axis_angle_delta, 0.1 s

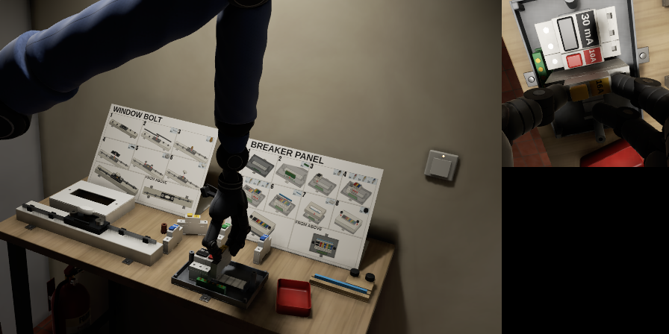R 156 -724 102, 3 -1 -100, 70 -72 2, 30, tips 0 -28 176, 15 32 178, -15 18 175. Base. Camera -966 -582 829, 90 -15 -40, -12 -99 9

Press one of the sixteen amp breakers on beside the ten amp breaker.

position: 0.0 0.1 -1.2; rotation: 0.99 0.06 -0.14 0.3; gripper: 1.5; thumb: 0.0 1.1 -0.3; index: 0.0 -1.6 -0.4; middle: 0.0 0.0 0.0
base: 0.0 0.0 0.0
